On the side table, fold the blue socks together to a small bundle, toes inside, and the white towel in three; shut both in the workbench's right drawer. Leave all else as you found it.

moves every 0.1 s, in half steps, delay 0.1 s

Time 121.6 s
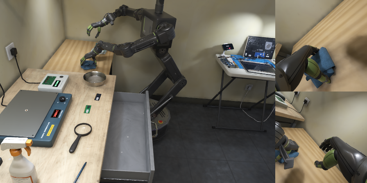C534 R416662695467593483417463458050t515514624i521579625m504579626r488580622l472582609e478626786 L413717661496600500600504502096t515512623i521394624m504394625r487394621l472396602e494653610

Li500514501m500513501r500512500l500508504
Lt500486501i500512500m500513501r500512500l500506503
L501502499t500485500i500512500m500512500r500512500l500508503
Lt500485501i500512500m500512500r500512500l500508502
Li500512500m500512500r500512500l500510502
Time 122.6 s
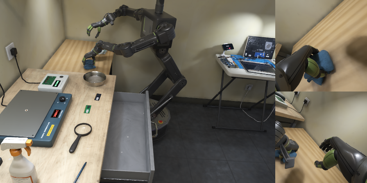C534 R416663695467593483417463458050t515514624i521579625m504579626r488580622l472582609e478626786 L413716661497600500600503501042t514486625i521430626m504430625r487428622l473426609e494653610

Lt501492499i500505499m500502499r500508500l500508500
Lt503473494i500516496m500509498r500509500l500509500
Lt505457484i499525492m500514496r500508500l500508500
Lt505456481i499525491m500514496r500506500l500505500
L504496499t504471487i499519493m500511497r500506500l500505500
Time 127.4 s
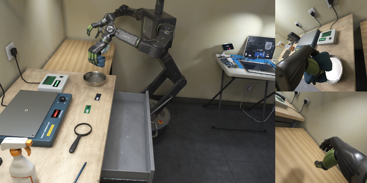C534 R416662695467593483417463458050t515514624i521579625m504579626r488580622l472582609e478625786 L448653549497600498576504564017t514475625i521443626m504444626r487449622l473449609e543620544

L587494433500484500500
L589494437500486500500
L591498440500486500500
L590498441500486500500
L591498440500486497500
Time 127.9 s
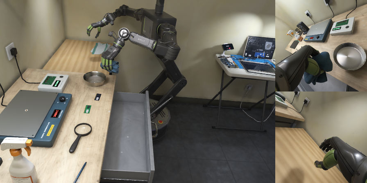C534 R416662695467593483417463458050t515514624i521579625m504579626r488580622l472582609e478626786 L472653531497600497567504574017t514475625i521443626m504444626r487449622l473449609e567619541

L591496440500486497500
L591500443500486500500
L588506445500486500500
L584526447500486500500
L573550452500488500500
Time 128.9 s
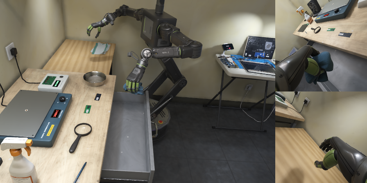C534 R416662695467593483417463458050t515514624i521579625m504579626r488580622l472582609e478626786 L506678509498600497552503585017t514475625i521443626m504444625r487450622l473449609e593617546

L500608503
L501606501
L501604501
L500600503
L499592501e459530491
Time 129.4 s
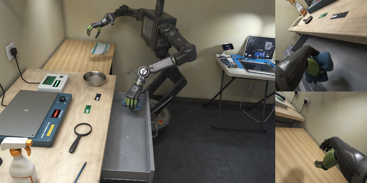C534 R416662695467593483417463458050t515514624i521579625m504579626r488580622l472582609e478626786 L506707509498600497553503585017t514475625i521443626m504444625r487450622l473449609e584624544

L500574500e462526494
L500556500
L503532503
hold
hold
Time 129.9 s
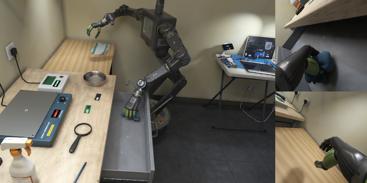C534 R416662695467593483417463458050t515514624i521579625m504579626r488580622l472582609e478626786 L505723509498600497553503585016t514475625i521443626m504444625r487450622l473449609e578628543

hold
Li500503500
Lt501499500i500498501m500497501r500496500l498495501
Lt501508500i500485501m500484501r499480502l497482503
Lt501517500i500475500m500475501r500469501l498471502
Lt500518499i499474498m500474499r500470499l502474500
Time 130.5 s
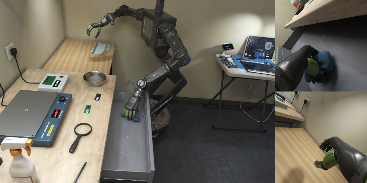C534 R416662695467593483417463458050t515514624i521579625m504579626r488580622l472582609e478626786 L506723509499600497553503585037t515482625i521430627m504430627r486432624l469432613e578628543

Lt500513499i499481498r501481498l502480497
Lt500505500i500492499m500491499r501491498l502488497
Lt500501500
hold
L501498501r500499500
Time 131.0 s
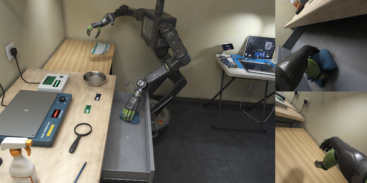C534 R416662695467593483417463458050t515514624i521579625m504579626r488580622l472582609e478626786 L506723509498600497553503585066t515493624i521413625m504412626r487412622l472410609e578628543

hold
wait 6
L500470500
L500432500t500497500i500502500m500502500r500502500l500501500
L501406501t500495500i500505500m500505500r500505500l500504500
L503400503t500495500l500504500
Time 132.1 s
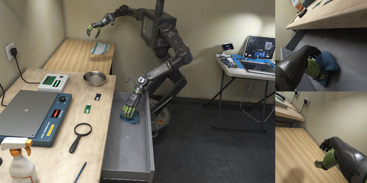C534 R416662695467593483417463458050t515514624i521579625m504579626r488580622l472582609e478626786 L506711508498600497552504585062t515491624i521415625m504414626r487414622l473412609e583624543

L501396501t500495500i500505500m500505500r500505500l500505500
L501390501t500498500i500501500m500501500r500506500l500506500
L501388501t501485498i500508499m500504499r500506500l500506500
L501386501t500498500i500502500m500501500r500501500l500501500
L501384501t501483498i500510499m500507499
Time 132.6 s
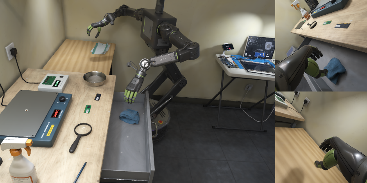C534 R416662695467593483417463458050t515514624i521579625m504579626r488580622l472582609e478626786 L506682509498600497552504585044t516480624i521423625m504420625r487422622l473420609e593617546

L500386500t499506501i500498500m500501500
L499386501
L501386501
L501420501t500504500
L501466501
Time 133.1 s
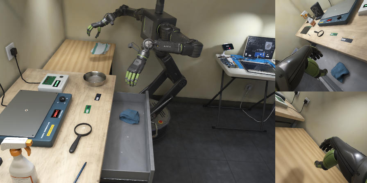C534 R416662695467593483417463458050t515514624i521579625m504579626r488580622l472582609e478626786 L506654509498600497552504585050t514485625i521421625m504421625r487420622l473418609e594615547

L500494500
hold
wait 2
L500498503
L498498504
L498498504
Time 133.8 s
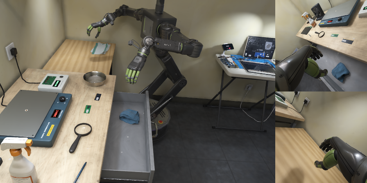C534 R416662695467593483417463458050t515514624i521579625m504579626r488580622l472582609e478626786 L506654509498600497552503585050t515486624i521421625m504421625r487420622l473418609e594615547

hold
hold
B500500499
B502502492
B505504480
B509507467
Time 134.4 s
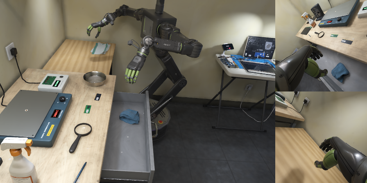C534 R416662697466593484417462460050t515514624i521579625m504579626r488580622l472582609e480626787 L503653509498600497554504584050t515486624i521421625m504421625r487420622l473418609e590615544

L497500500 B512509455
B515512444
B517513436
B519514430
B520514426
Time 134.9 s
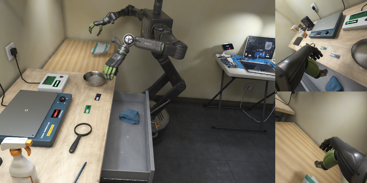C534 R418662715464593491410463477050t515514624i521579625m504579626r488580622l472582609e500626792 L466654515498600498569503572050t515486624i521421625m504421625r487420622l473418609e555615531

B520515424
B520515424
B519514429
B518513434
B515512442
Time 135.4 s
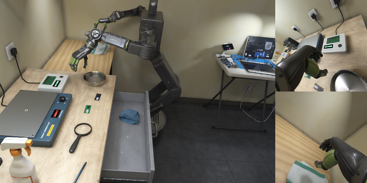C534 R426662740463593501407463502050t515514624i521579625m504579626r488580622l472582609e526626791 L417654534497600498586503551050t515486624i521421625m504421625r487420622l473418609e509615526

B512510452
B509507464
B506505477
B503502490
hold
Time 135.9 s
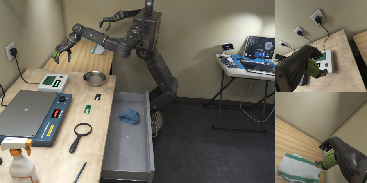C534 R433662752463593506409463515050t515514624i521579625m504579626r488580622l472582609e537625789 L395654549497600499593503538050t515486624i521421625m504421625r487420622l473418609e489615527

hold
hold
hold
hold
R505536528503496489500t500506500i500495500m500495500r500495500l500496500 L515502546500504500500
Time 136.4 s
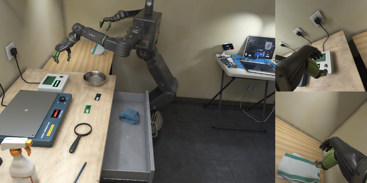C534 R433662752463593506409463515050t515514624i521579625m504579626r488580622l472582609e537626789 L395654549497600499592503538050t515486624i521421625m504421625r487420622l473418609e489615527

R509572557505492479500 L529504590501510499500
R511588571507490475500i500495500m500494500r500495500l500496500 L535504609500512497500
R510586573507490475500t500504500i500496500m500495500r500495500l500495500 L535506609500512497500
R510586570507490475500t500501500i500499500m500499500l500495500 L533510609500512497500
R510586567508490476500t501511498i500495499m500497499 L530512606501512499500
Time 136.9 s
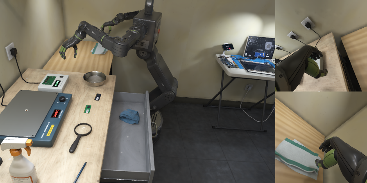C534 R436682768482598509402481507037t515521624i521573625m504572626r488573622l472576609e538627789 L403656573498600499596502530050t515486624i521421625m504421625r487420622l473418609e482617529

R509586568509490475500t500502500i500498500m500498500 L528514607501514499500
R508580561508492476500t501514497i500493499m500495499 L526514607501514499500
R506550538505496485500t499498501i500501501m499500500 L523516607501516499500e429516538
R504516513t499497501i500501501m500501500 L520520607501516499500e426516547
L519520605503516497500e424522557
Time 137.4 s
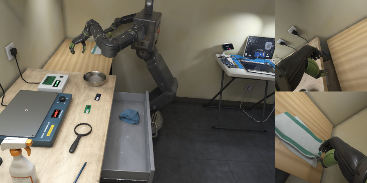C534 R438701782500599514400500499025t515529623i521569625m504569625r488571622l472573609e534631788 L409660603499600500599501517050t515486624i521421625m504421625r487420622l473418609e464622539

L519524605503516497500
L514526607503516500500
L512528607503516500500
L510530608504516499500
L507532605504516499500
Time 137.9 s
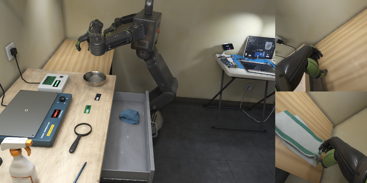C534 R438701782500599514400500500031t515524625i521570626m504571625r488571622l472573609e534630788 L412667632501600503600499502050t515486624i521421625m504421625r487420622l473418609e445630558

L506532604503518500500e454524583
L506532604504518502500e461520582
L506532604506518500500
L504534605506518500500
L504534605503518500500
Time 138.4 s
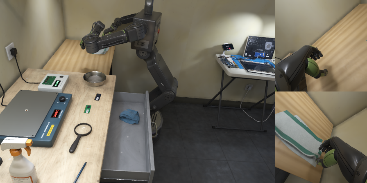C534 R438701782500599514400500500032t515524625i521570626m504571625r488571622l472573609e534630788 L413677661502600505599499486050t515486624i521421625m504421625r487420622l473418609e436637580

L504532605503518500500
L505532602506518500500e491518582
L505534602506518500500e496516580
L503532603506518500500e501516584
L505532602506518500500e507516584
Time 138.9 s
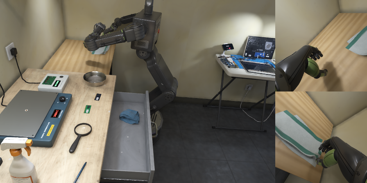C534 R438701782500599514400500500032t515524625i521570626m504571625r488571622l472573609e534630788 L414687690504600508595499469050t515486624i521421625m504421625r487420622l473418609e434643604

L503532603504518502500e511514585
L503534603504516502500e516514588
L503532603506516500500e522512589
L502530596506516500500e527508585
L502518558503510500500
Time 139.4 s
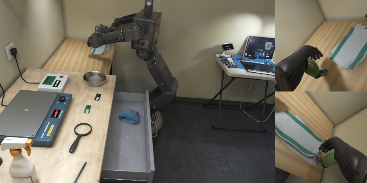C534 R438701782500599514400500500032t515524625i521570626m504571625r488571622l472573609e534630788 L415696719505599510589500454050t515486624i521421625m504421625r487420622l473418609e438646627

L501504518
hold
hold
hold
hold
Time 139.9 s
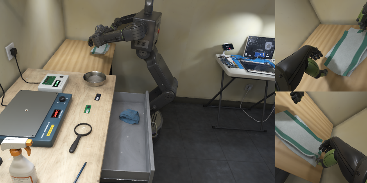C534 R438701782500599514400500500032t515524625i521570626m504571625r488571622l472573609e534630788 L415698724506599510587500451050t515486624i521421625m504421625r487420622l473418609e439646630

L502498496
hold
hold
hold
R499534496
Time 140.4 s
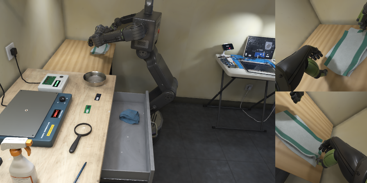C534 R438701782500599514400500500032t515524625i521570626m504571625r488571622l472573609e534630788 L415698724506599511587500451050t515486624i521421625m504421625r487420622l473418609e439646629

R497568494
R500566494
R500540497
R501518499
hold
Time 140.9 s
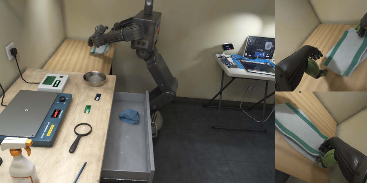C534 R437714782500599514400500499032t515524625i521570626m504571625r488571622l472573609e531636787 L415698724506599511587500451050t515486624i521421625m504421625r487420622l473418609e439646629

hold
Rt500506500i500493500m500495500r500495500l500495500
hold
Rt500506500i500493500m500495500r500495500l500495500
Rt500505500i500493500m500495500r500495500l501495500
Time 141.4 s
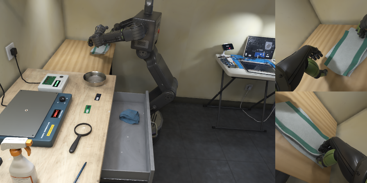C534 R438715782500599514400500500021t515529625i521564626m504566625r488566622l472569609e531636787 L415698724506599511587500452050t515486624i521421625m504421625r487420622l473418609e439646629

Rt500505500i500493500m500495500r500495500l501494500
Rt500505500i500493499m500495500r500495500l500494500
Rt500505500i500492499m500495500r500495500l500495500
Rt500505500i500493500m500495500r500495500l500495500
Rt500505500m500495500r500495500l500494500
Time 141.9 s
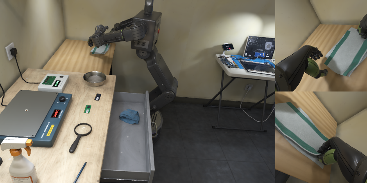C534 R438714782500599514400500500006t515536625i521554626m504558625r488559622l472560609e531636787 L415698724506599511587500451050t515486624i521421625m504421625r487420622l473418609e439646629

Rt500506500i500493499m500495500r500494500l500494500
Rt500506500i500494498m500495500r500494500l500494500
Rt500508499m500495500r500494500l500494500
Rt500505499m500494500r500494500l500494500
Rt501504498i499498499m500493499r500495500
